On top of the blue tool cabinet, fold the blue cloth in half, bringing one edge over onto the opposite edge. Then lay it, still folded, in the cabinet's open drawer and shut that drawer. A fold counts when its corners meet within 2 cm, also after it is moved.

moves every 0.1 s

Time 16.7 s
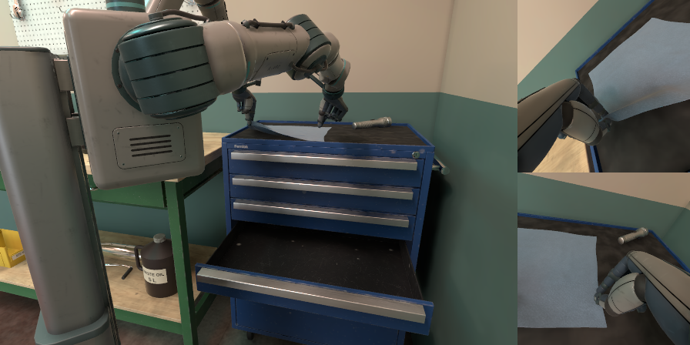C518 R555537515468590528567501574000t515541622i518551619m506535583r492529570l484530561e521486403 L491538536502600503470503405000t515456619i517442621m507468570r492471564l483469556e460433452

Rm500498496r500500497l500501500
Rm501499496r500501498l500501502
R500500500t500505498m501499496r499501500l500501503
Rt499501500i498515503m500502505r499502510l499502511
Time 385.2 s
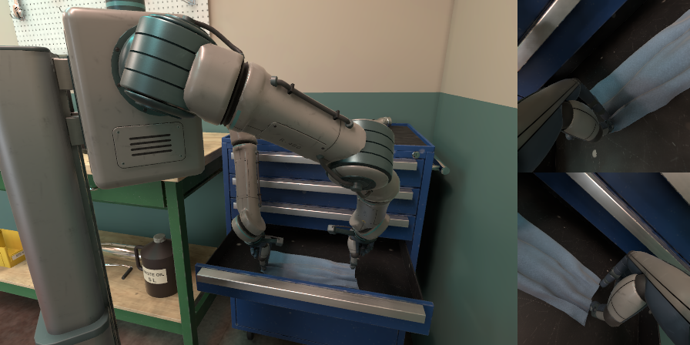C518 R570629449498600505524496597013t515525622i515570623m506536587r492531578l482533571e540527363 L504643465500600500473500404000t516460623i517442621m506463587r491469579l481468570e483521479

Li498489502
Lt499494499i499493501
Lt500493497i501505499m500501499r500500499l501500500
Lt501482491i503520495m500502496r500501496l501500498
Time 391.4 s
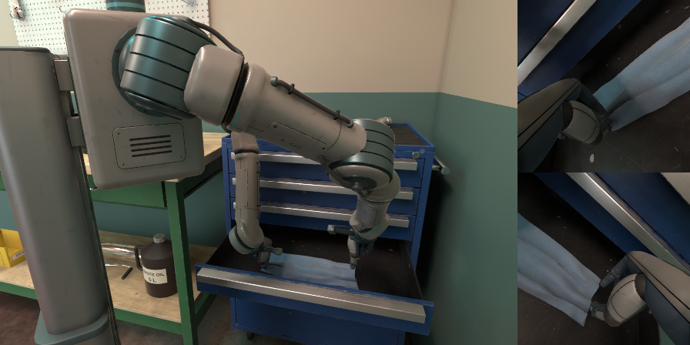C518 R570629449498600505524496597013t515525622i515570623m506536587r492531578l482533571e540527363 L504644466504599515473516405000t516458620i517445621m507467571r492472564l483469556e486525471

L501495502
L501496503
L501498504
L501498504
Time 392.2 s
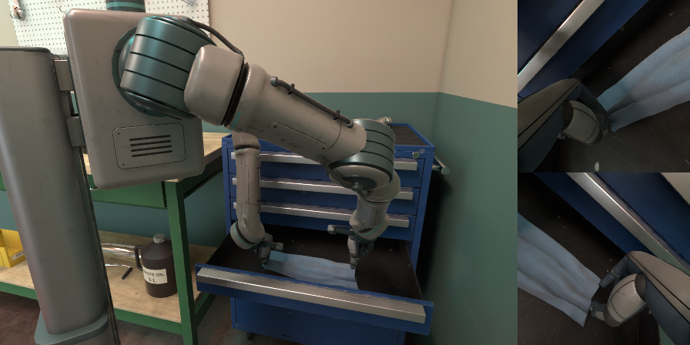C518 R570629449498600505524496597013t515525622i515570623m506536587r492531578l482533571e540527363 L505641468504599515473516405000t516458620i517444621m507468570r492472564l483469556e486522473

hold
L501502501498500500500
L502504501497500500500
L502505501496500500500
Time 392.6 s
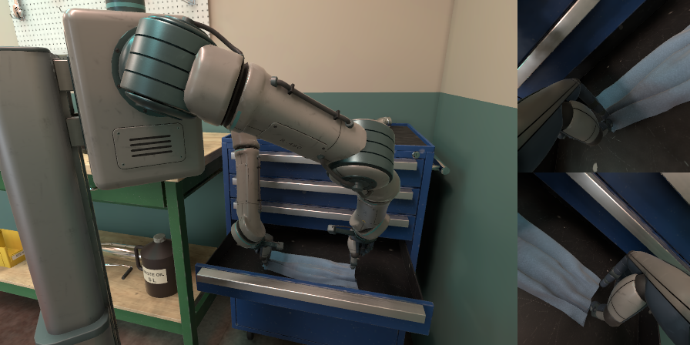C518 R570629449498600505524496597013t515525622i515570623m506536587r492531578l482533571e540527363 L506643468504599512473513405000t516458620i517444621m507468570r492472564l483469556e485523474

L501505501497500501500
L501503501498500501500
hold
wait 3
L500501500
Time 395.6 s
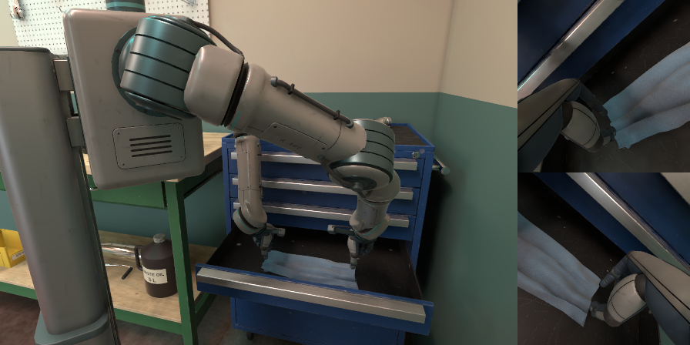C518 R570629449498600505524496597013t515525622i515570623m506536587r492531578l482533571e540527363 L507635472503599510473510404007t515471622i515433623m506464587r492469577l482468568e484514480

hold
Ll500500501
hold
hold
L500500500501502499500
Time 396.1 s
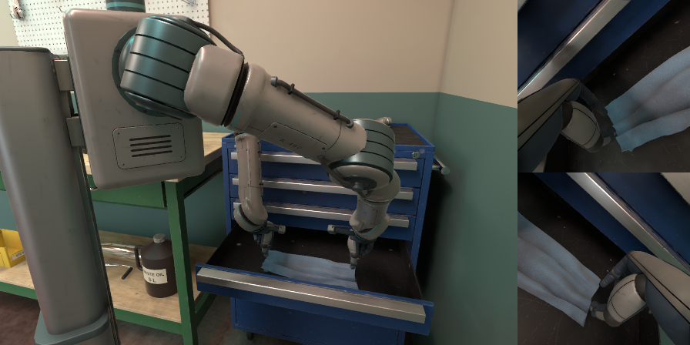C518 R570629449498600505524496597013t515525622i515570623m506536587r492531578l482533571e540527363 L507634472503599510473510404008t514471622i515433623m506463587r492468578l482468570e484513480

L499500501502505499500
L497500501502508498500
L496500502503510497500
L495501502503513496500
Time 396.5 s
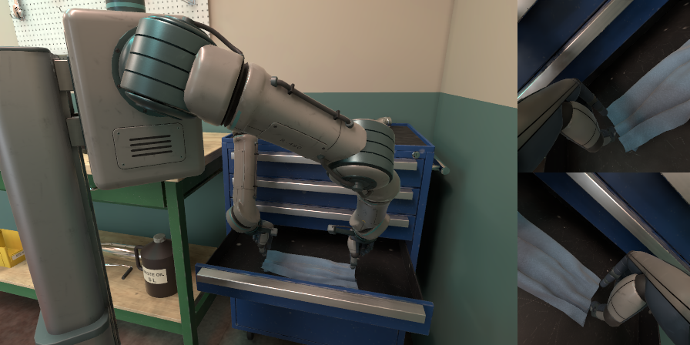C518 R570629449498600505524496597013t515525622i515570623m506536587r492531578l482533571e540527363 L506634473508599513461515409008t514471622i515433623m506463587r492468578l482468570e485513479

L495501502504515496500
L495500502504515496500
L494500502504515496500
L494501503505516496500
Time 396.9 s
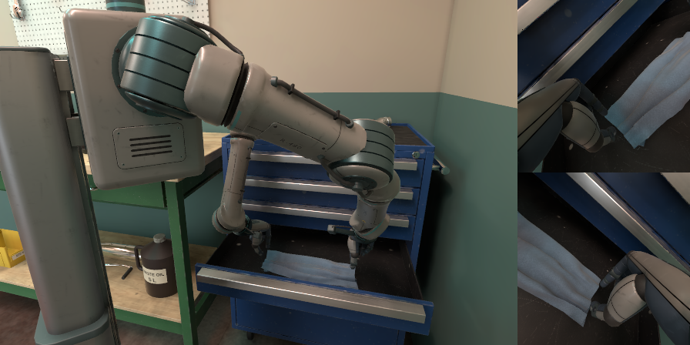C518 R570629449498600505524496597013t515525622i515570623m506536587r492531578l482533571e540527363 L504634474517597516442523422008t514471622i515433623m506463587r492468578l482468570e487514475

L494501503505516496500
L495500502504515496500
L495500502504515495500
L494501503505516495500e501510491
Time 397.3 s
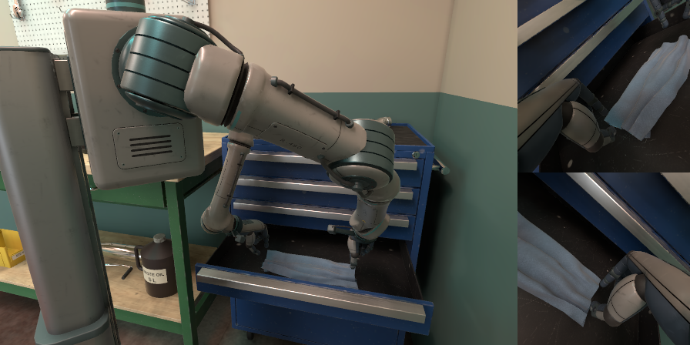C518 R570629449498600505524496597013t515525622i515570623m506536587r492531578l482533571e540527363 L502634474527595518427532439008t514471622i515433623m506463587r492468578l482468570e489517470

L495501503505516496500
L495501503504514496500
L496500502503512496500
L497500502502509497500
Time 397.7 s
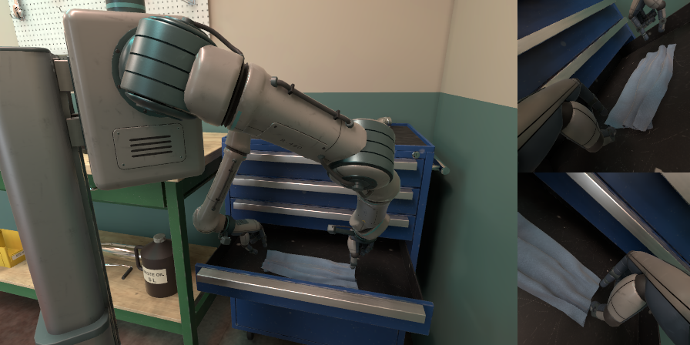C518 R570629449498600505524496597013t515525622i515570623m506536587r492531578l482533571e540527363 L500634475536592517419539457008t514471622i515433623m506463587r492468578l482468570e490521467

L498500501502506499500
L499500501502504499500
hold
hold
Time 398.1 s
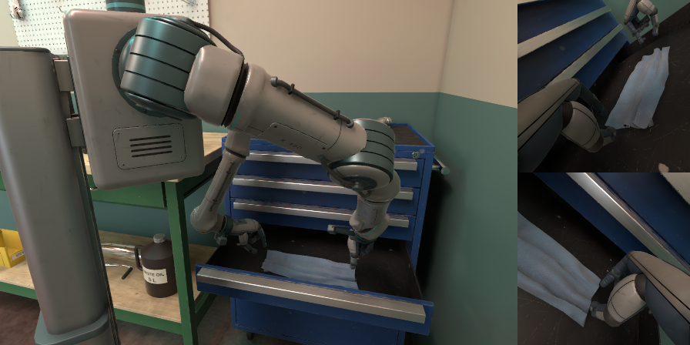C518 R570629449498600505524496597013t515525622i515570623m506536587r492531578l482533571e540527363 L500634476537591517417541462008t514471622i515433623m506463587r492468578l482468570e490523465

L500500500500500500500
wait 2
R498493495t500505499i500494499r500500499l501500500 L500490497499499501500
R496487490t501513497i502486498m500499497r500499497l501499497 L500479494499499502500
R494483485t500512500i501493499m501500500r500500499l501500500 L501472492499498502500
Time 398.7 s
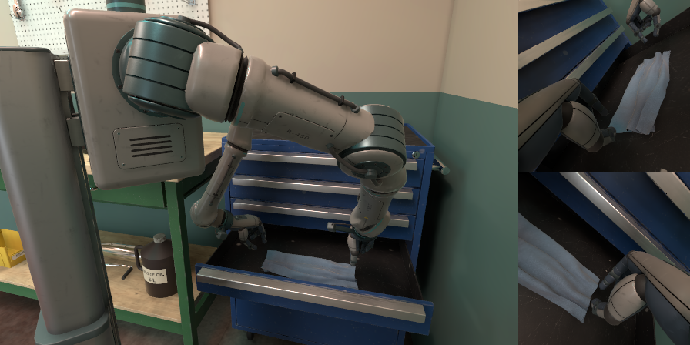C518 R569626446498600505525496597001t516532621i516561622m506536585r492531577l482532569e543522361 L500628474535592516417539461008t514471622i515433623m506463587r492468578l482468570e491518465

R489484481501500500500t500504499m501500500 L500470491499498503500
R483487477503502499500t501514495i502487496m500499498r500500497l501500499 L500477491499498502500
R479492473504504498500t499502501i500498500m499500501r500500501l500500501e505456514 L500485493499498501500
R478494468505505497500t499500502e503468504 L500488494500498501500
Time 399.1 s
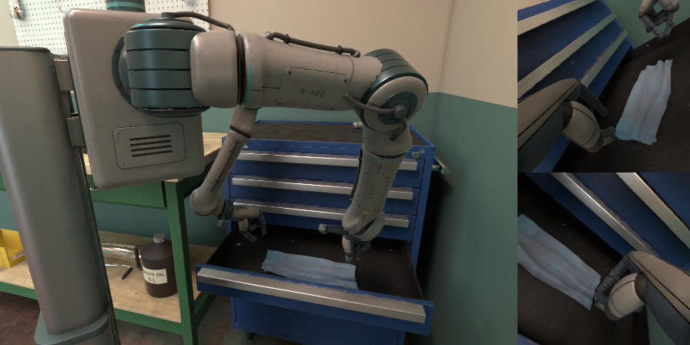C518 R562620435501599510528490595000t516540620i517555621m506536585r492531577l482532569e547504364 L500619470532593516417536457008t514471622i515433623m506463587r492468578l482468570e494508464

R471495461506506497500t499494503i499503501m500501502r500500501e503478493 L501487492500498501500
R467494456507506496500t500499500i500502500 L501485489499498501500
R464496457508507496500t500501500 L501485489499498501500
R461501458508507496500i500501500 L501488492500498501500
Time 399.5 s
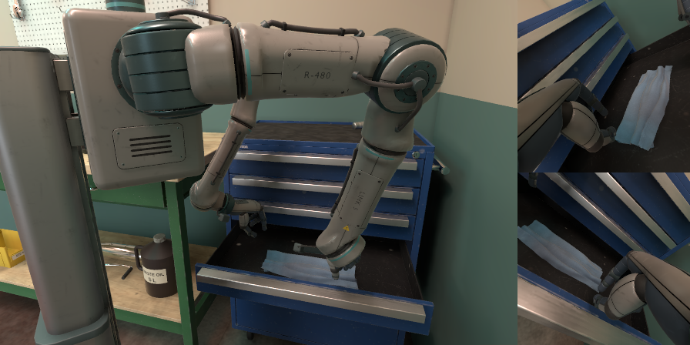C518 R549618417508597521537478590000t515537622i517558621m506536587r492531578l482532570e548497358 L500613466531594516418535454008t514471622i515433623m506463587r492468578l482468570e496501463

R461505461509507495500 L501493496500499501500
R461510462510508494500
R460516464511509494500
R464523470510508495500
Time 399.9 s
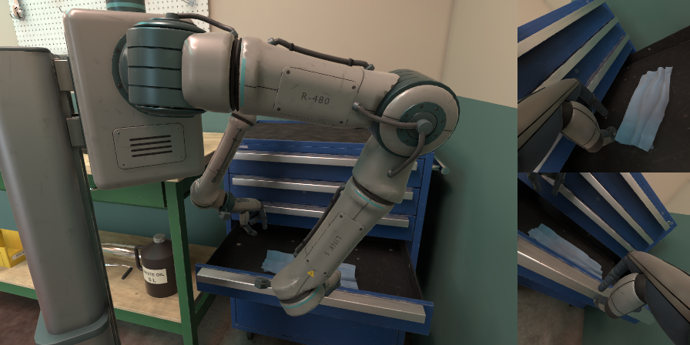C518 R533623400519592533545462581000t515538622i517558621m506536587r492531578l482532570e548509347 L500612465530594517418534454008t514471622i515433623m506463587r492468578l482468570e496499463

R478532485507505497500
R491537499
R499531509
R502521513e492518508
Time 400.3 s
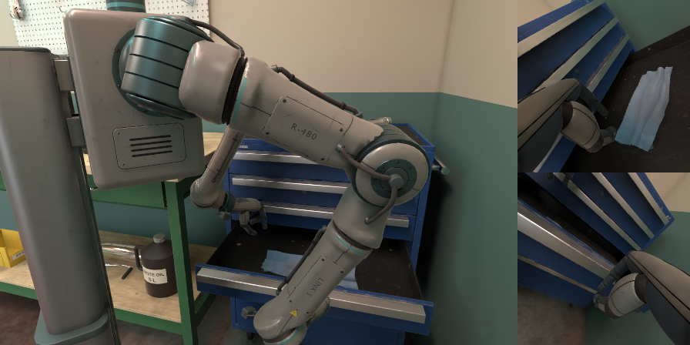C518 R530636401522590537546457578000t515538622i517558621m506536587r492531578l482532570e542526348 L500612466530594516418534454008t514471622i515433623m506463587r492468578l482468570e496499463

R504512514
R505504514
R505501515
R505500516
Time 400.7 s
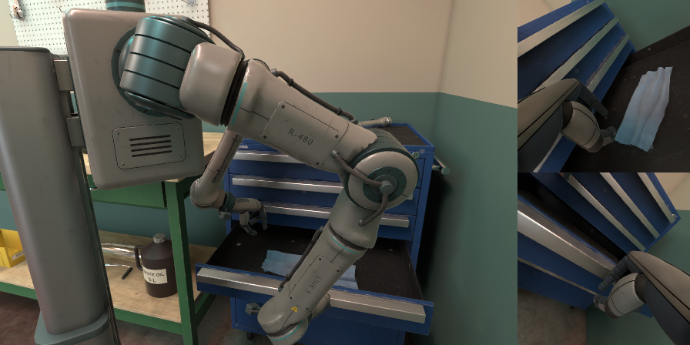C518 R532638407521591537546458578000t515538622i517558621m506536586r492531578l482532570e541529351 L500612465530594517418534454008t514471622i515433623m506463587r492468578l482468570e496499463

R505500517
R507500522
R509500528
R511501534
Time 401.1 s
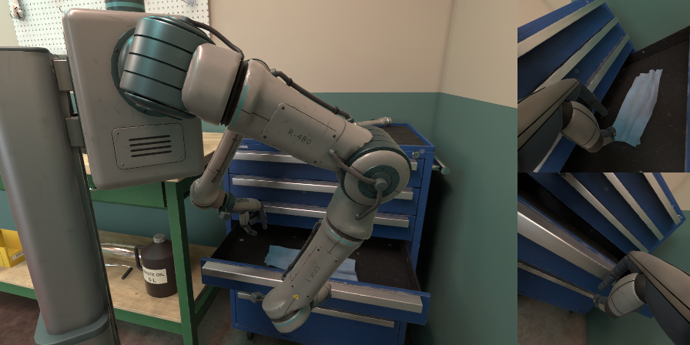C518 R534638416522590537547457577000t515537622i517558621m507535586r492531578l482532570e541528355 L500612465530594517418534454008t514471622i515433623m506463587r492468578l482468570e496499463

R512501537
R512500538m499501501
R512501537
R512501537m499501502
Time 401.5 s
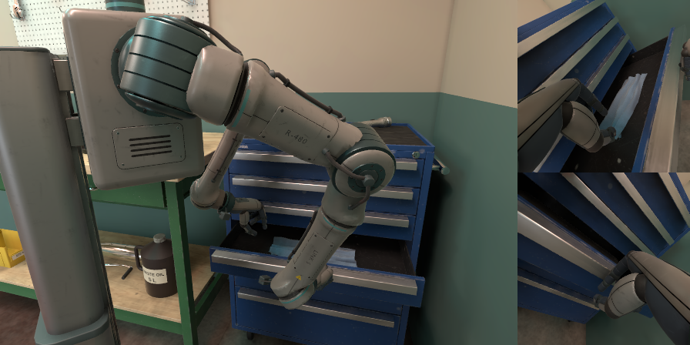C518 R539638432522590537547457577000t515538622i517558621m506536586r492531578l482532570e539529363 L500612465530594517418534454008t514471622i515433623m506463587r492468578l482468570e496499463

R511501537m500502502
R511500537e493504516
R511500536e492505515
R511501535e491505517
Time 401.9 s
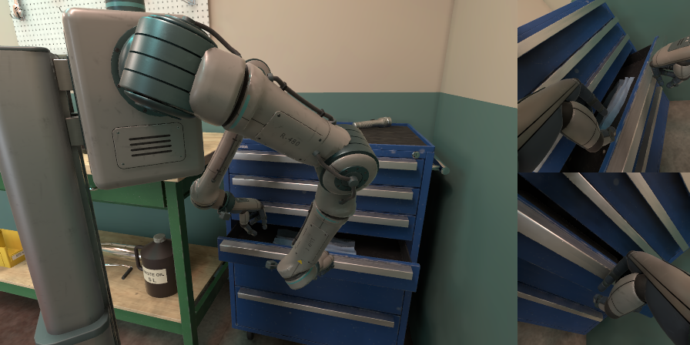C518 R543638447521590537547457577000t515538622i517558621m506537587r492531578l482532570e535531370 L500612465530594517418534454008t514471622i515433623m506463587r492468578l482468570e496499463

R511501536e489506519
R512500537e488507519
R512501536e486508518
R511501534e484509518
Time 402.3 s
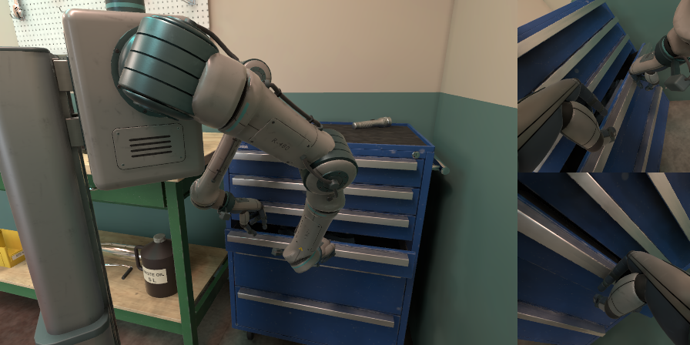C518 R547638463521590537547457577000t515538622i517558621m506537587r492531578l482532570e530534378 L500612465530594517418534454008t514471622i515433623m506463587r492468578l482468570e496499463

R510501530e484509516
R508500524e485508513
R505500516m499500500e489506509
R503500509
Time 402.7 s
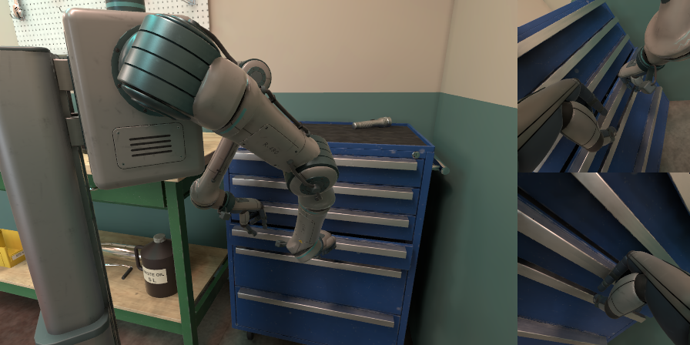C518 R550638472521590537547457578000t515538622i517558621m506537587r492531578l482532570e524537383 L500612465530594517418534454008t514471622i515433623m506463587r492468578l482468570e496499463

hold
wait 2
Rm501500500
R501501502
R501501504
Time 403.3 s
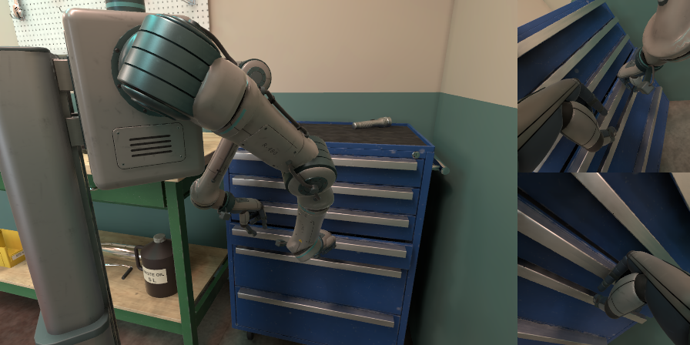C518 R550638472521590537546457578000t515538622i517558621m506536587r492531578l482532570e523537384 L500612465530594517418534454008t514471622i515433623m506463587r492468578l482468570e496499463

R502501506499500500500
R503501507
R503501507
R503501506
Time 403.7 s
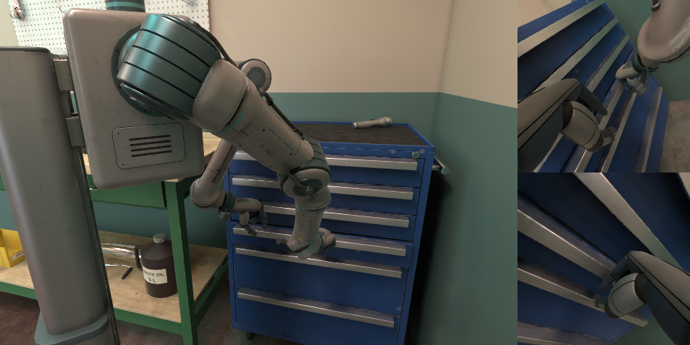C518 R551638475522591537546458578000t515538622i517558621m506537587r492531578l482532570e520539385 L500612465530594517418534454008t514471622i515433623m506463587r492468578l482468570e496499463

R502501505
R502500505
R502500505
R502500505
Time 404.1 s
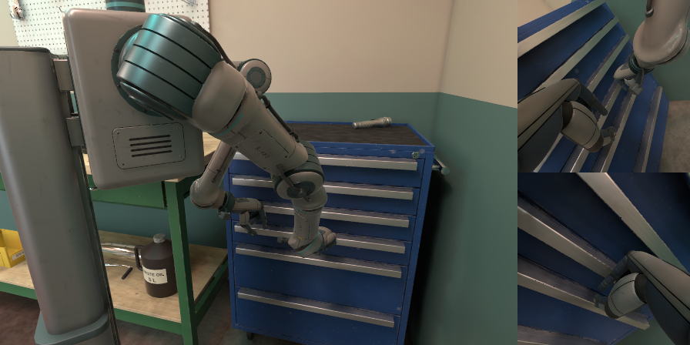C518 R551638477521591536546458578000t515538622i517558621m506537587r492531578l482532570e518540387 L500612465530594517418534454008t514471622i515433623m506463587r492468578l482468570e496499463

R501500506
R502500506
R502500506
R503500507
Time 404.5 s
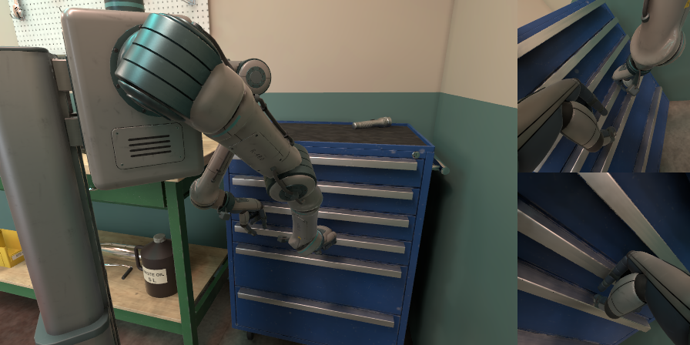C518 R552638479522590537547457577000t515537622i517558621m507534585r492531578l482532570e515542388 L500611465530594517418534454008t514471622i515433623m506463587r492468578l482468570e496499463

R503501509
R501502501500500500500m499502502
R500502500498499501500
R501502501497499501500m499503502
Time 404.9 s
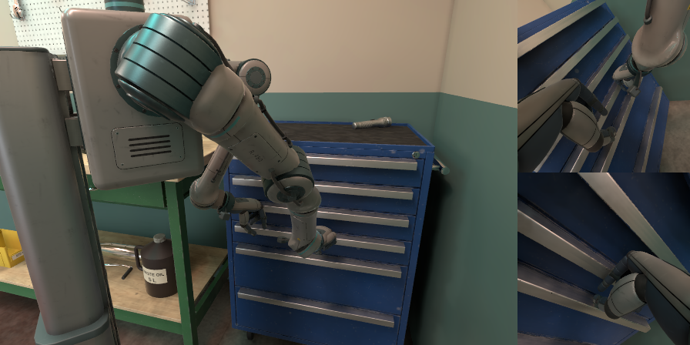C518 R552638479523590538547456577000t515537622i517558621m506534584r492531578l482532570e515542388 L500612465530594517418534454008t514471622i515433623m506463587r492468578l482468570e496499463

hold
Rm499504503
R500500503m499504504
Rm500505504
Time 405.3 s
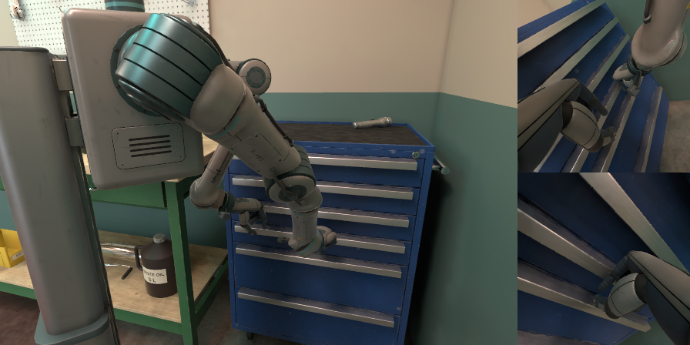C518 R552638479522590537547457577000t515537622i517558621m506535585r492531578l482532570e515542388 L500612465530594517418534454008t514471622i515433623m506463587r492468578l482468570e496499463

R499499500t500485500i498514502m500505505
R497497492
R494494481m499504504
R490491467i500505500m500499500
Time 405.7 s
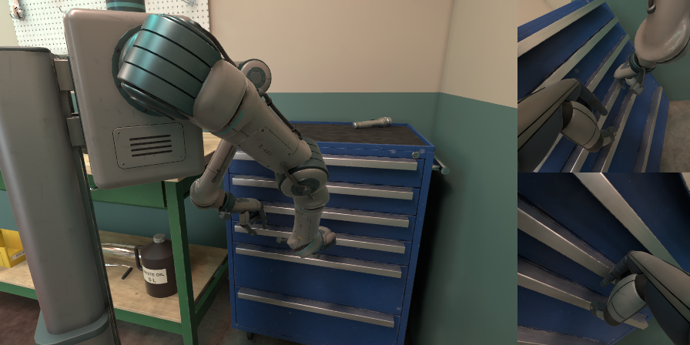C518 R551637475522590537546457578016t515524622i515571623m506540589r492531578l482532570e522537385 L500612466530594516418534454008t514471622i515433623m506463587r492468578l482468570e496499463

R488489460m500497498
R488489461
R490492468
R493495478m500499499
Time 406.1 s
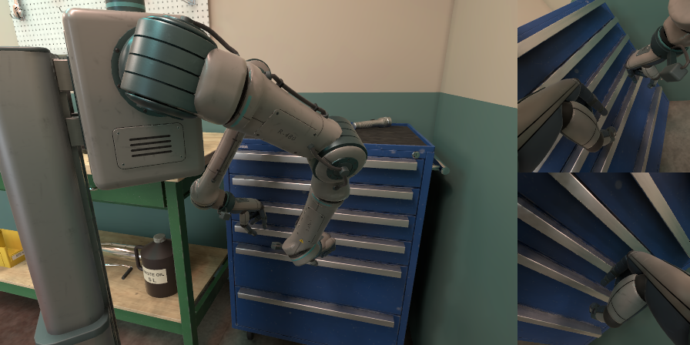C518 R546633459522590536546457578017t515522622i515572623m506537588r492531578l482532570e534528378 L500612465530594516418534454008t514471622i515433623m506463587r492468578l482468570e496499463

R496497486
hold
hold
hold
R499500500
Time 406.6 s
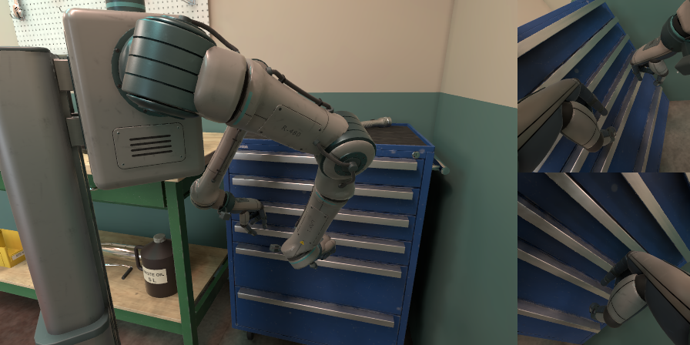C518 R545632455522591536546458578017t515522622i515572623m506537587r492531578l482532570e536526376 L500612465530594516418534454008t514471622i515433623m506463587r492468578l482468570e496499463

hold
hold
hold
hold
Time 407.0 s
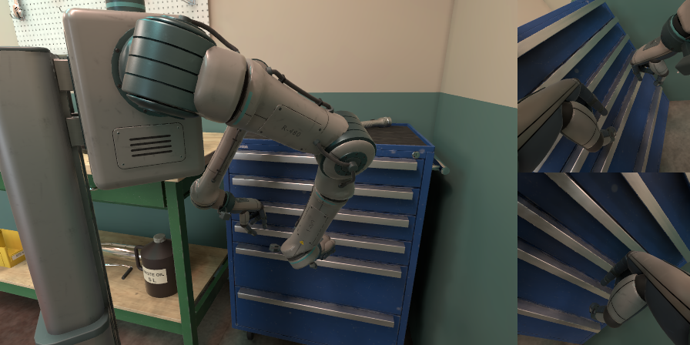C518 R545632455522591536546458578017t515522622i515572623m506537587r492531578l482532570e536526376 L500612465530594517418534454008t514471622i515433623m506463587r492468578l482468570e496499463

hold
hold
hold
hold
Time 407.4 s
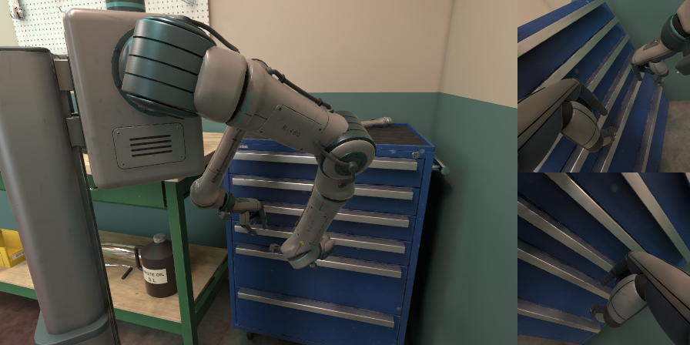C518 R545632455522591536546458578017t515522622i515572623m506537587r492531578l482532570e536526376 L500612465530594516418534454008t514471622i515433623m506463587r492468578l482468570e496499463

done
